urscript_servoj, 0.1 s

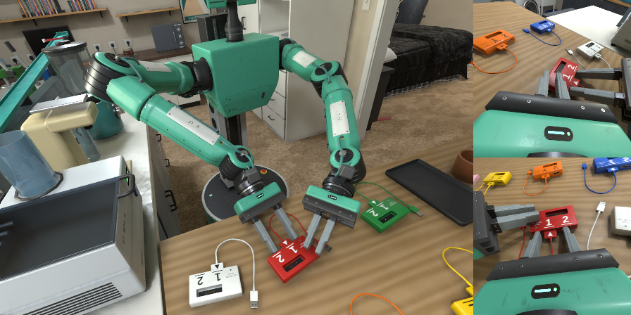R joints -62 138 38 100 26 -34 -74, 765 -305 17, 85 4 -53, 3 -100 -1, 46. L joints 91 -15 -122 30 6 24 -76, 818 -265 33, 39 -84 -38, -91 -42 -1, 14. Torso joints 520. Camera 1013 -509 483, -73 35 -59, 48 87 -9
servoj([-1.0838, 2.4087, 0.6588, 1.7414, 0.4506, -0.5873, -1.2996]) # right
rq_move(148) # right
servoj([1.5879, -0.2578, -2.1222, 0.5233, 0.1016, 0.4239, -1.3190]) # left
rq_move(223) # left
set_torso([0.520])

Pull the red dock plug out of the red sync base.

servoj([-1.0777, 2.4188, 0.6518, 1.7342, 0.4631, -0.5767, -1.3087]) # right
rq_move(147) # right
servoj([1.5668, -0.2911, -2.1734, 0.4685, 0.0860, 0.4609, -1.2788]) # left
set_torso([0.518])
